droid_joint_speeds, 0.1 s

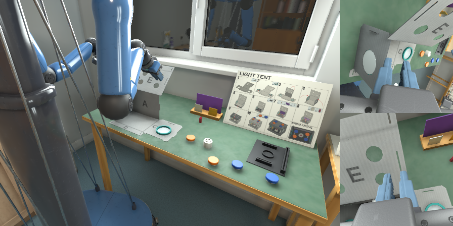R joints -7 -24 140 -20 -76 28, 411 -251 245, 65 -26 -71, -39 -92 -2, 15. L joints -13 8 105 44 -102 15, 449 -22 217, -6 -68 -73, -17 -71 68, 18. Torso joints 707. Base. Camera -491 -477 528, 87 16 -47, 19 -98 2

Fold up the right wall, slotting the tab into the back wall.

[-0.01, -0.01, 0.04, -0.01, -0.02, 0.00, 0.97, 0.01, 0.00, 0.04, 0.02, -0.04, 0.00, 0.68, 0.001, 0.000, 0.000, 0.00]
